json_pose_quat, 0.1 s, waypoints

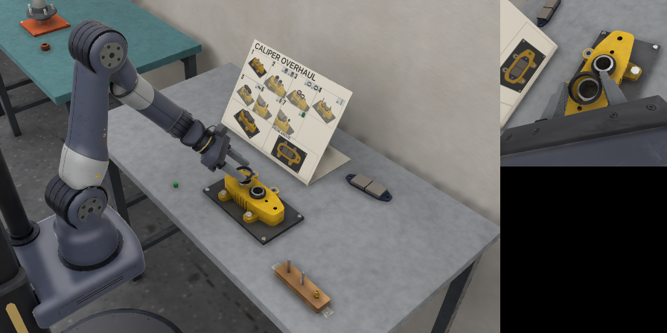R 491 -88 101, 52 -55 -65, -73 -68 -1, 51. Base. Camera -194 -954 1043, 49 59 -64, 77 -63 0
{"arm": {"position": [0.491, -0.088, 0.101], "rotation": [0.163, 0.831, -0.366, 0.386], "gripper": 0.051}, "base": [0.000, 0.000, 0.000]}

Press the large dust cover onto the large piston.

{"arm": {"position": [0.492, -0.092, 0.093], "rotation": [0.166, 0.830, -0.365, 0.388], "gripper": 0.038}}
